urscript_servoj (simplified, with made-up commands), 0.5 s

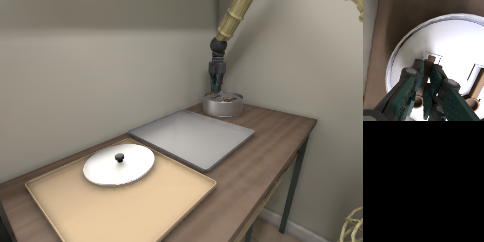R joints 145 35 -40 97 1 -36 78, 525 -778 111, 0 1 -100, -78 63 0, 11. Torso joints 637. Base. Camera 651 366 408, 6 -92 -40, -100 -6 -1
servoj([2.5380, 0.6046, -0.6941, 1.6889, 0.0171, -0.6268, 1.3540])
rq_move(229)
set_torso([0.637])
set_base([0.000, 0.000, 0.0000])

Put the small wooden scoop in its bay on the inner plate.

servoj([2.5141, 0.6246, -0.6848, 1.6982, 0.0202, -0.5903, 1.3461])
rq_move(254)
set_base([0.000, 0.000, 0.0004])
